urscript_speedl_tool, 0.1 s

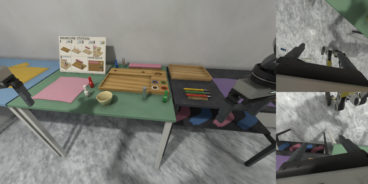R 302 261 225, 0 100 1, -98 0 -22, 110. L -415 249 255, 0 100 0, 97 0 24, 110. Base. Head -14 38. Camera 1247, 0 61 79, 100 0 0

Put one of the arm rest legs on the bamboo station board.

speedl(in_tool([-0.132, 0.074, 0.029, -0.06, -0.09, 0.23]), a=5) # right
rq_move(0) # right
speedl(in_tool([0.000, 0.000, 0.000, 0.00, 0.00, 0.00]), a=5) # left
rq_move(0) # left
set_base([0.000, 0.000, 0.00])
set_head([0.00, 0.00])
